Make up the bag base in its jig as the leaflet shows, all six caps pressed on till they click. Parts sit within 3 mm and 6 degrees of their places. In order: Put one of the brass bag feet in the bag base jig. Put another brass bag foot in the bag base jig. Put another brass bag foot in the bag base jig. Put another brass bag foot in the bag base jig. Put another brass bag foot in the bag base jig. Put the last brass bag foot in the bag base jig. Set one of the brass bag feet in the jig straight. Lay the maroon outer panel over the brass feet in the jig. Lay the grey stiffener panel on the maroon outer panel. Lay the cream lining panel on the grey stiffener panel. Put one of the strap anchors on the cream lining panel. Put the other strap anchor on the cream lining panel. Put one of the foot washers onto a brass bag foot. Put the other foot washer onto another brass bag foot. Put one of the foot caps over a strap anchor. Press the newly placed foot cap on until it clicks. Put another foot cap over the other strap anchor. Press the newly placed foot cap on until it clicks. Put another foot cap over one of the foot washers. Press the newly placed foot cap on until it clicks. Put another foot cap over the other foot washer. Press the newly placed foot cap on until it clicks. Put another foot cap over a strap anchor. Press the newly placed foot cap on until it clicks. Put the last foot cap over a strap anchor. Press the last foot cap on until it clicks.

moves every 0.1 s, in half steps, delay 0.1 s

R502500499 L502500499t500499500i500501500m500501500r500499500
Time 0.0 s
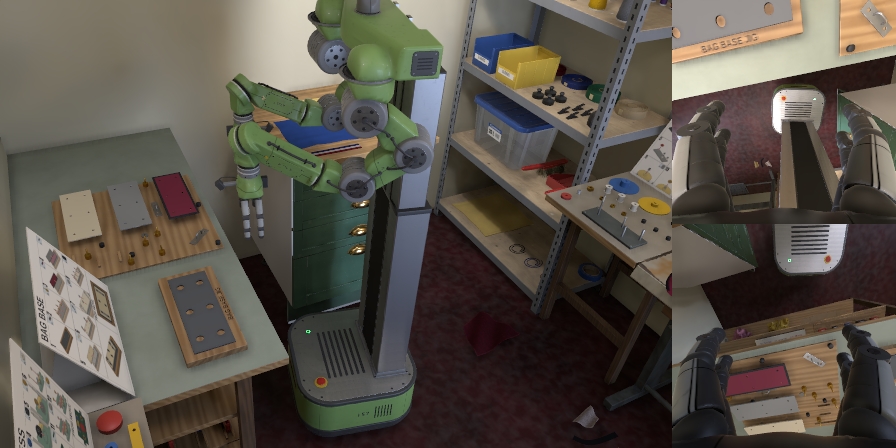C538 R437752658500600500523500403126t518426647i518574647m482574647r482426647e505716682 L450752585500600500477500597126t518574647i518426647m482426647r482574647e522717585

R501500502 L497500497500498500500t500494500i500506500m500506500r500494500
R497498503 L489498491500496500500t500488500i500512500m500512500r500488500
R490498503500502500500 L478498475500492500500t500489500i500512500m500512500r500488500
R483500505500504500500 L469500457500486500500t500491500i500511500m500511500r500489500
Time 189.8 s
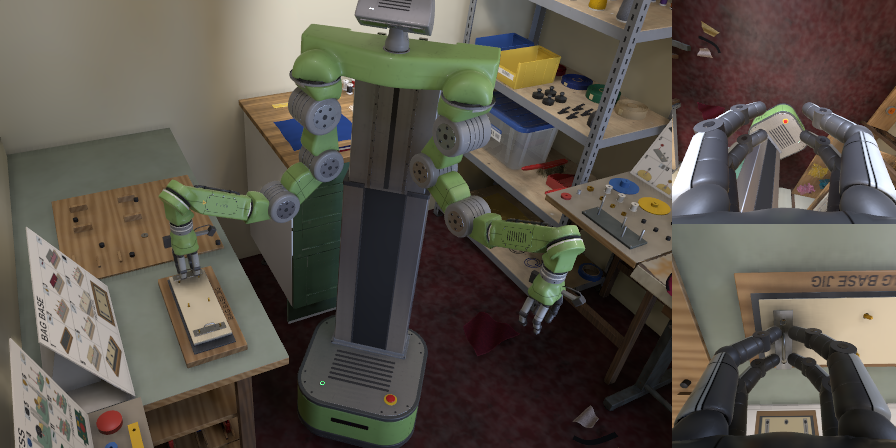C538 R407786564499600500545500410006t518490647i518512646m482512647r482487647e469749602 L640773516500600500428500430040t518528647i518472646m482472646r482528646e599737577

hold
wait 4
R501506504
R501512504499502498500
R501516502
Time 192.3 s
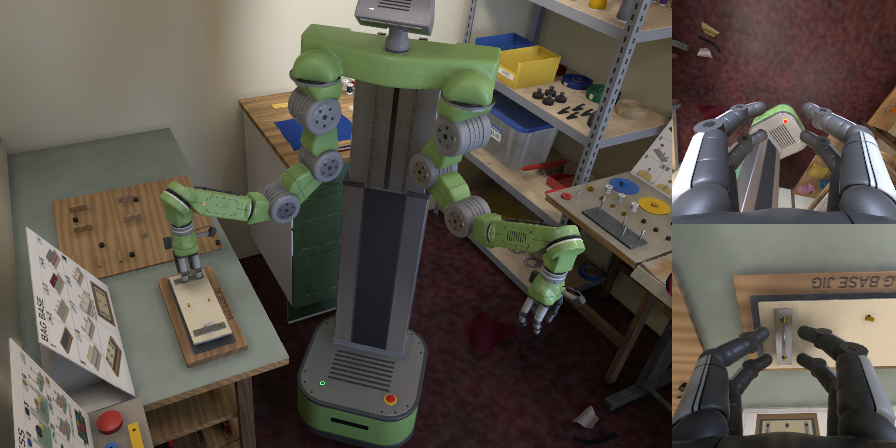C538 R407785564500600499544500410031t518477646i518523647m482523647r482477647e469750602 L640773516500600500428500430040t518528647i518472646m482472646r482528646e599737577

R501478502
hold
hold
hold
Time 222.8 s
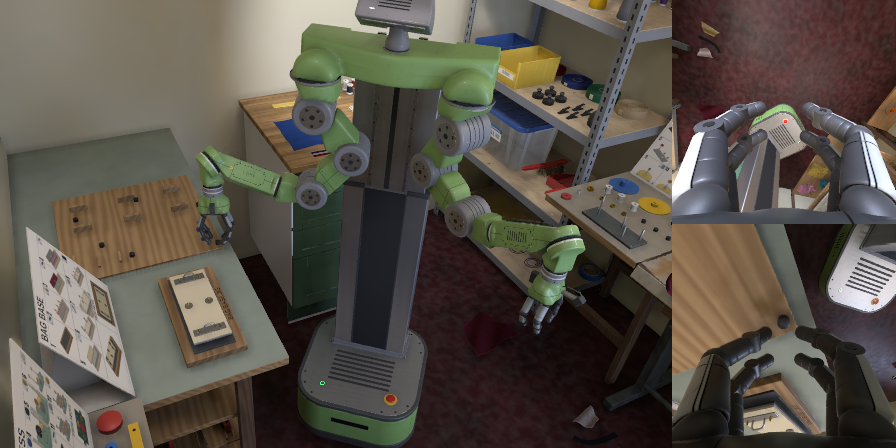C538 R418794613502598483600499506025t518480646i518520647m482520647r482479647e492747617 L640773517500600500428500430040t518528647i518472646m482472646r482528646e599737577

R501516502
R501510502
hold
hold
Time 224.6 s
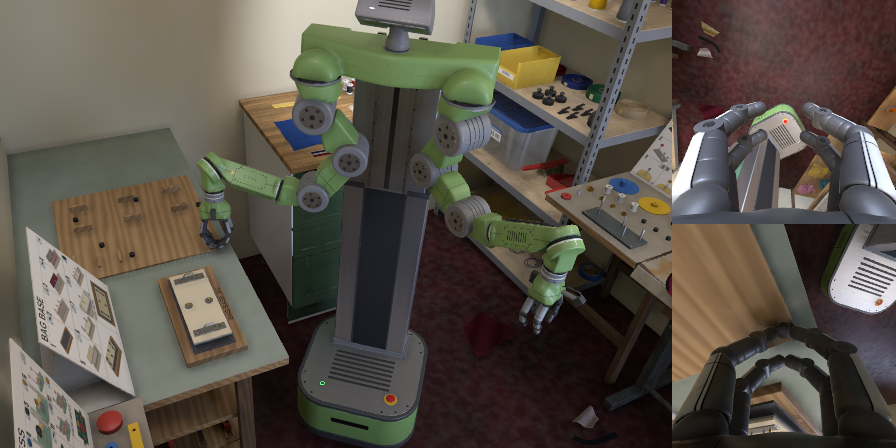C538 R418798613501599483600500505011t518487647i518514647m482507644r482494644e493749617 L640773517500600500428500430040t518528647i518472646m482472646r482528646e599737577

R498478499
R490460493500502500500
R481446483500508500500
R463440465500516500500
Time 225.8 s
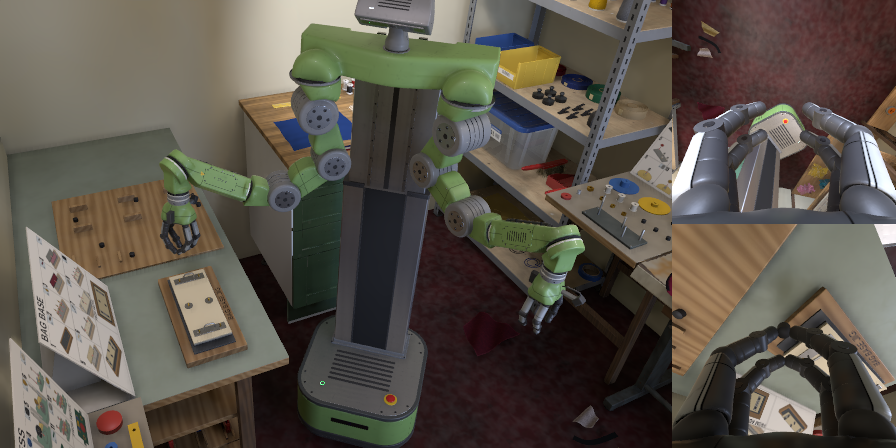C538 R398779579495599484594500465011t518487647i518514647m482507644r482494644e470745611 L640773517500600500428500430040t518528647i518472646m482472646r482528646e599737577

R512500397498536501500
R519498399498536501500
R526498399498534501500
R532500400498534501500
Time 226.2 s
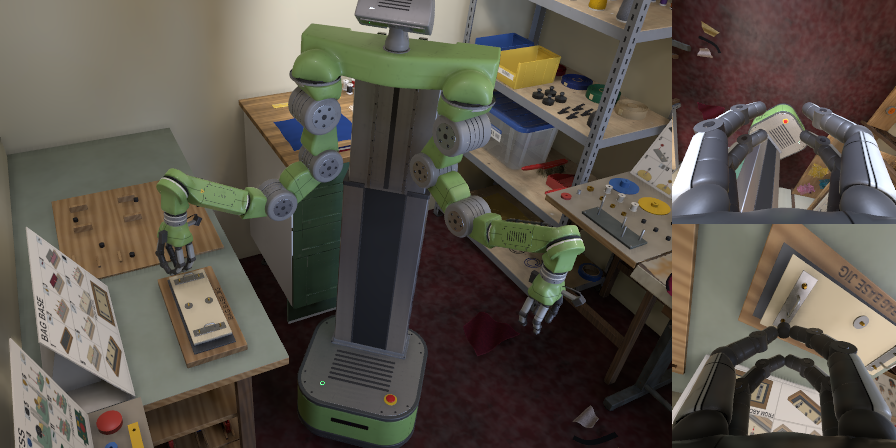C538 R400779557490599487582500442011t518487647i518514647m482507644r482494644e467748603 L640773516500600500428500430040t518528647i518472646m482472646r482528646e599737577

R534500401498534501500
R539500404498532501500
R542498405498532501500
R546498406498532501500
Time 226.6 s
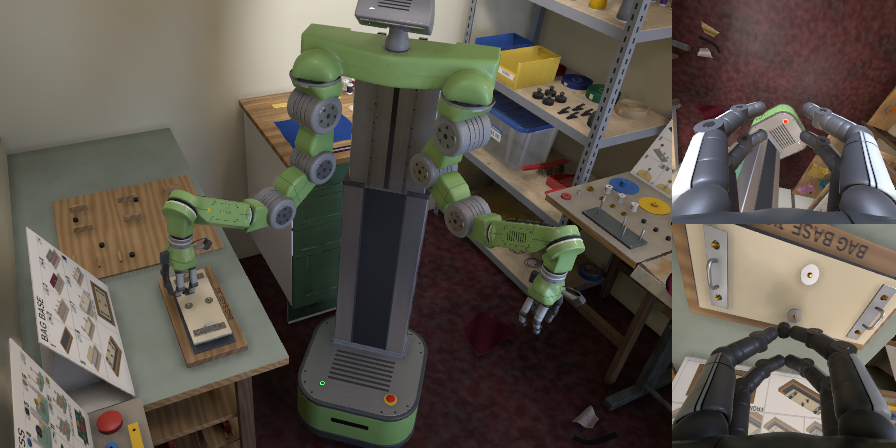C538 R408779535487599490565501424011t518487647i518514647m482507644r482494644e466748593 L640773516500600500428500430040t518528647i518472646m482472646r482528646e599737577

R547500410498530501500
R545500423498524501500
R536500438498520501500
R525500458498514501500
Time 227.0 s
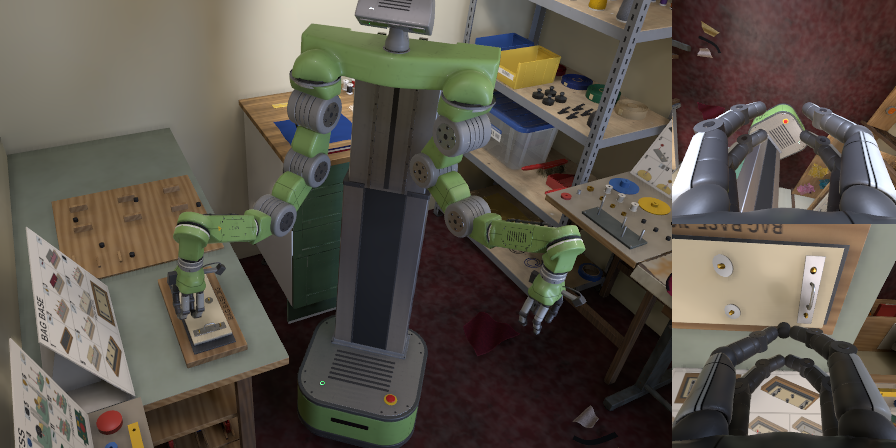C538 R417779517485599493548501412011t518487647i518514647m482507644r482494644e467746582 L640774516500600500428500430040t518528647i518472646m482472646r482528646e599737577

R518500474498508499500
hold
hold
hold
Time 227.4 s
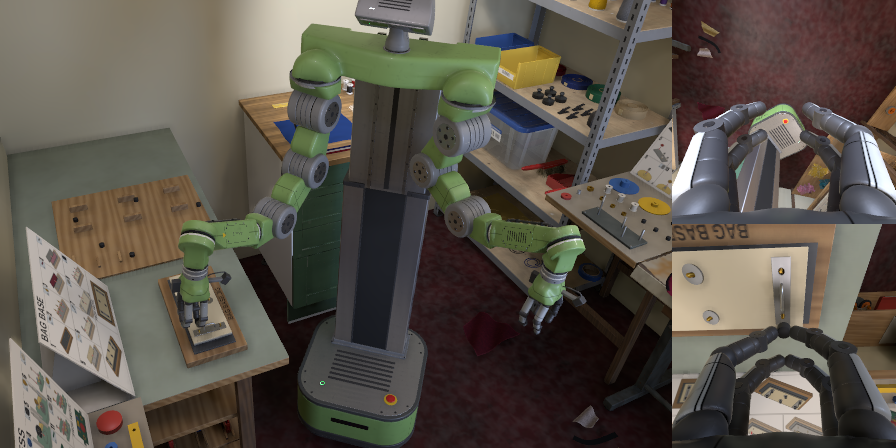C538 R420779512485599493543500410011t518487647i518514647m482507644r482494644e468745577 L640774516500600500428500430040t518528647i518472646m482472646r482528646e599737577

hold
R501510502
R501522502
R501524502
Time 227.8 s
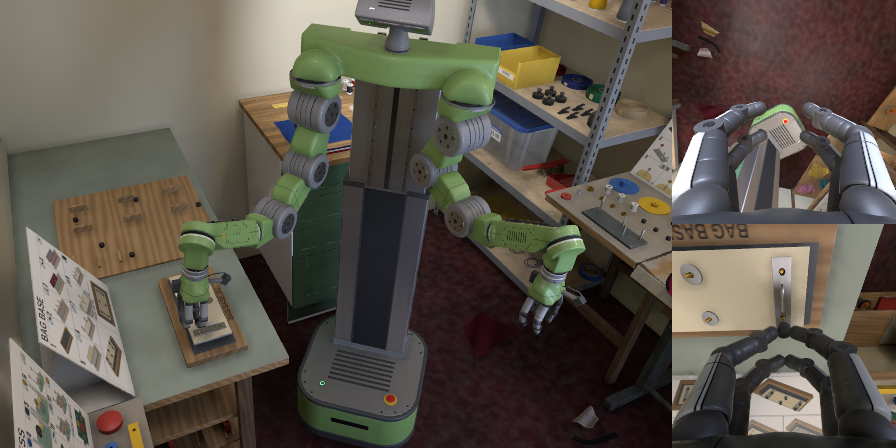C538 R420781512485599492544500410011t518487647i518514647m482507644r482494644e468746578 L640774517500600500428500430040t518528647i518472646m482472646r482528646e599737577

R501520504
R501516504
R501514502
R499510502
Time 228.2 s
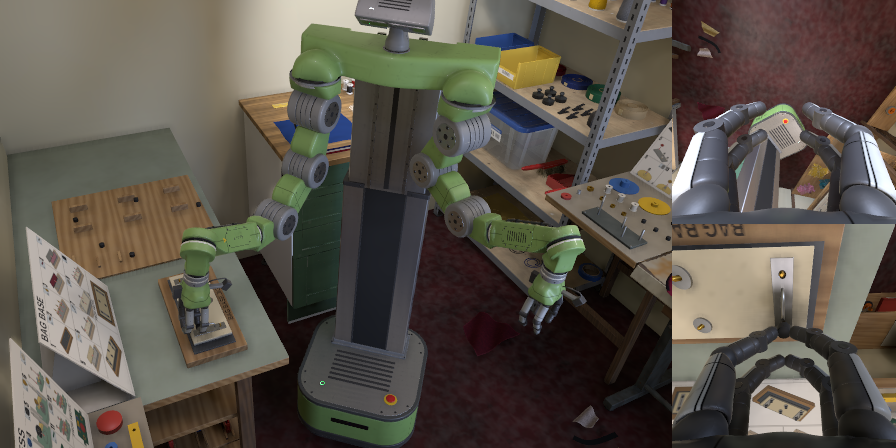C538 R420785512485599492544500410011t518487647i518514647m482507644r482494644e468747579 L640774516500600500428500430040t518528647i518472646m482472646r482528646e599737577

R499508502
R501508502
Rt500506497i500492497m500498499r500502499
R501500502t500502499i500497499m500499500r500501500
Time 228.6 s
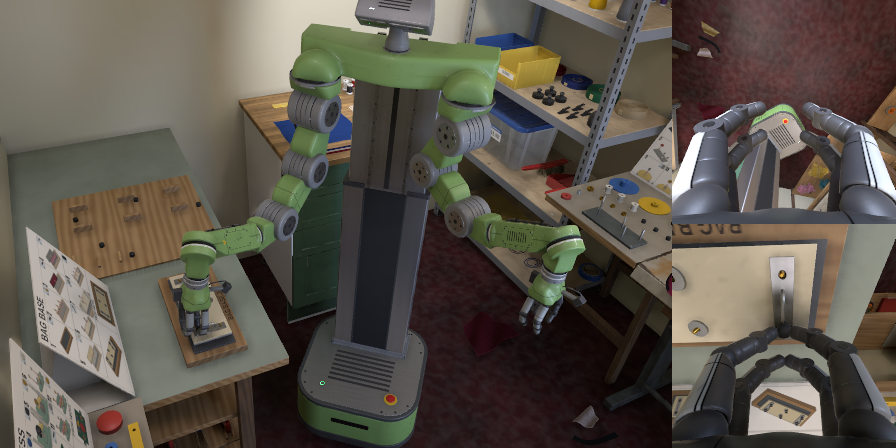C538 R420787512485599492544500410011t518487647i518514647m482507644r482494644e469748579 L640774516500600500428500430040t518528647i518472646m482472646r482528646e599737577

Rt500499500i500501500m500501500r500499500
Rt500499500i500501500
Rt500498500i500502500m500502500r500498500
Rt500498500i500502500m500503500r500497500
R501500502t500495500i500505500m500507501r500492501
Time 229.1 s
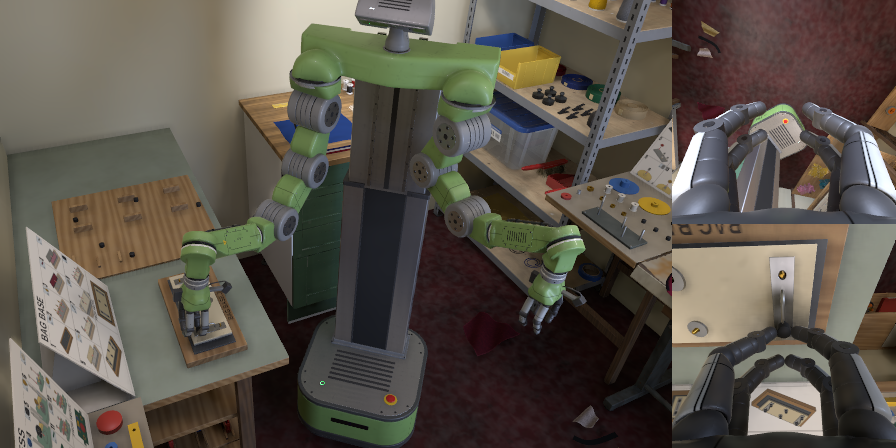C538 R420787512485599492544500410015t518485647i518516647m482508644r482493644e469748579 L640774516500600500428500430040t518528647i518472646m482472646r482528646e599737577

Ri500504500m500508502r500491502
Rm500508502r500492502
Rr500494502
Rm500503501r500496501
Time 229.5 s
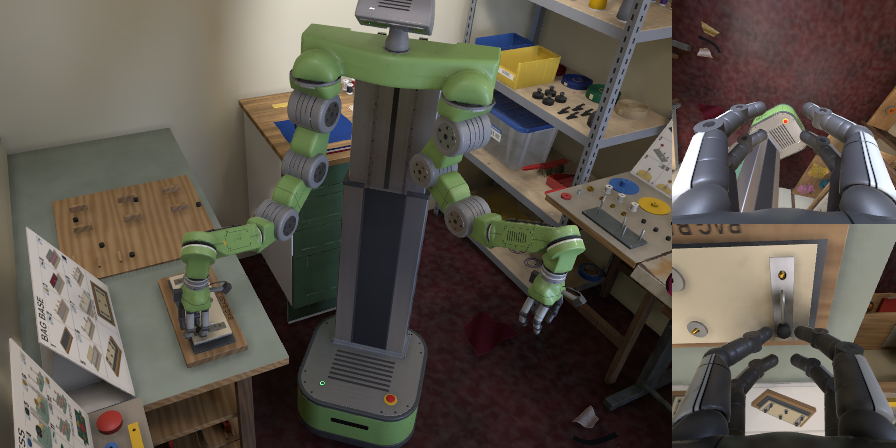C538 R420787512485599492544500410024t518480647i518520647m482516646r482484646e469748579 L640774516500600500428500430040t518528647i518472646m482472646r482528646e599737577

hold
hold
R501482502m500501500
R502470501t500503500i500496500m500497500r500503500
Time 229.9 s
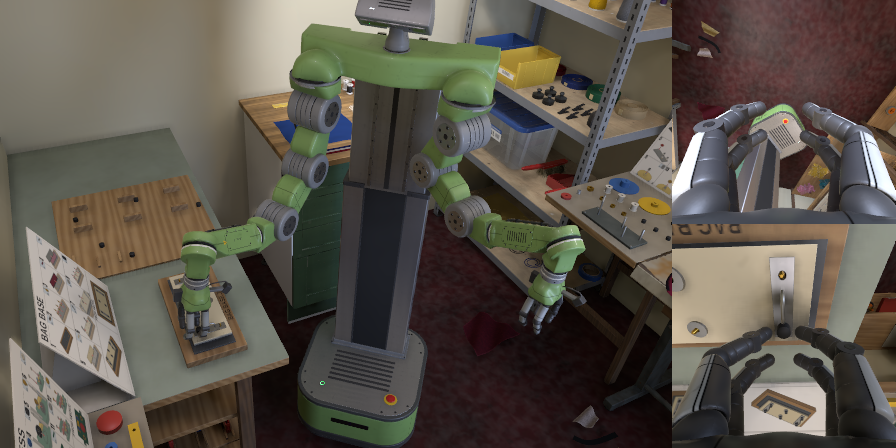C538 R420787512485599492544500410024t518480647i518520647m482519647r482480647e469748579 L640774516500600500428500430040t518528647i518472646m482472646r482528646e599737577

R502476501t500506500i500494500m500495500r500506500
hold
R501498502t500506500i500494500m500495500r500506500
Rt500505500i500494500m500495500r500506500
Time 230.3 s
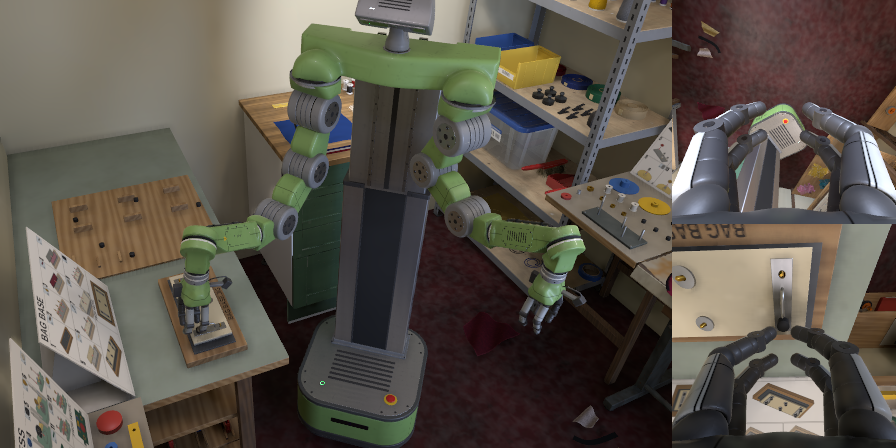C538 R420783512485598492544500410014t518485647i518515647m482515647r482485647e468747579 L640774517500600500428500430040t518528647i518472646m482472646r482528646e599737577

Rt500505500i500494500m500495500r500506500
Rt500505500i500494500m500495500r500506500
Rt500505500i500494500m500495500r500506500
R501500502t500505500m500495500
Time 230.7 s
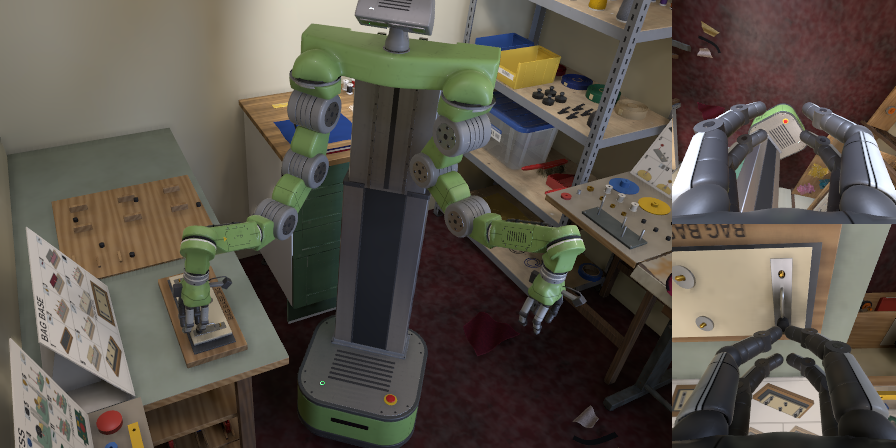C538 R420783512485599492544500410000t518492647i518508647m482509647r482492647e468747579 L640774516500600500428500430040t518528647i518472646m482472646r482528646e599737577

R501506502t500502499i500496498m500497499r500504498
R501514502t500503499i500495498m500496499r500505498
R501518502i500494498
R501520502
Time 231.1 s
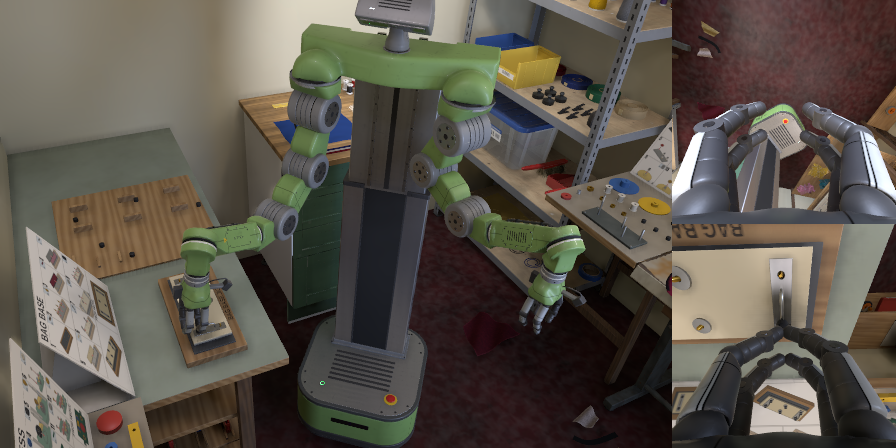C538 R420785512485598492544500410000t518493647i518506647m482507647r482494647e468747579 L640774517500600500428500430040t518528647i518472646m482472646r482528646e599737577

R499524504
R499524504m500496498
R499516504
R499506504
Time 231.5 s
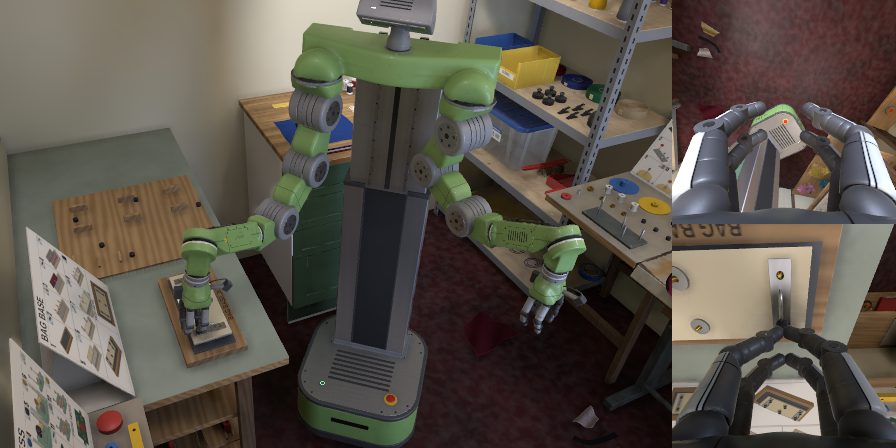C538 R420785512485598492544499410000t518493647i518506647m482507647r482494647e468748579 L640774517500600499428499430040t518528647i518472646m482472646r482528646e599737577

R499496504
R499488504501500502500
R499486504t500499499i500500499m500500499r500500499
Rt500492499i500508499m500508499r500492499
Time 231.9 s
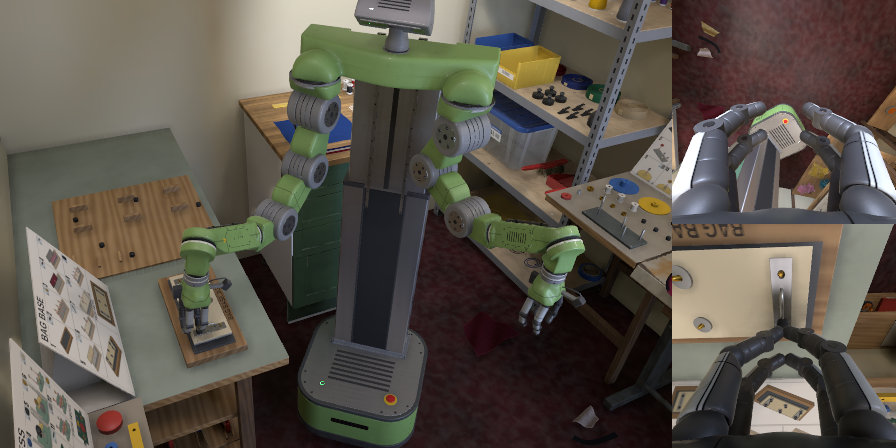C538 R420784512484598493544500410000t518493647i518506648m482507647r482494647e468747579 L639774516500600500428500430040t518528647i518472646m482472646r482528646e599737577

Rt500488499i500513499m500512500r500486500
Rt500489500i500513500r500487500
hold
Rm500503500
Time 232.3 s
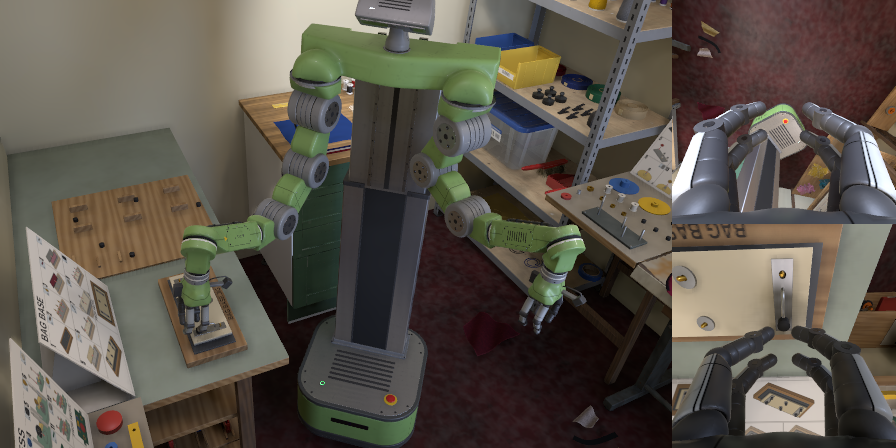C538 R420783512484598492544500410020t518481647i518518647m482518647r482482647e468747579 L640773517500600500428500430040t518528647i518472646m482472646r482528646e599737577

hold
R501502502
R501516502
R498530501
